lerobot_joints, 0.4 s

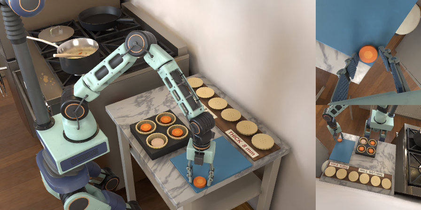R joints 24 45 -43 100 38 50 56, 324 -418 836, 0 -1 -100, 65 -76 1, 58. Torso joints 307. Base. Camera -293 -1140 1941, 41 67 -62, 83 -55 -4
{"j1.pos": 24.1, "j2.pos": 45.3, "j3.pos": -42.5, "j4.pos": 99.6, "j5.pos": 38.5, "j6.pos": 50.3, "j7.pos": 55.9, "grip.pos": 42, "t1.pos": 306.9, "forward.pos": 0.0, "left.pos": 0.0, "turn_left.pos": 0.0}

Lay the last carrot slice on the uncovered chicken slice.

{"j1.pos": 24.0, "j2.pos": 45.2, "j3.pos": -42.5, "j4.pos": 99.8, "j5.pos": 38.5, "j6.pos": 50.2, "j7.pos": 55.8, "grip.pos": 32, "t1.pos": 306.9, "forward.pos": 0.0, "left.pos": -0.1, "turn_left.pos": 0.0}
